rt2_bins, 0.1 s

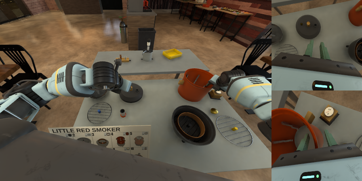R 751 -448 135, 49 -20 -85, -57 -81 -14, 52. L 503 136 264, 55 -14 -82, -24 -97 0, 22. Base. Head 12 49. Camera 181 16 628, 64 14 -75, 21 -98 0

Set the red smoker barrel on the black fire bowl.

0 128 128 128 128 128 128 222 128 128 128 128 128 128 203 128 128 128 128 128
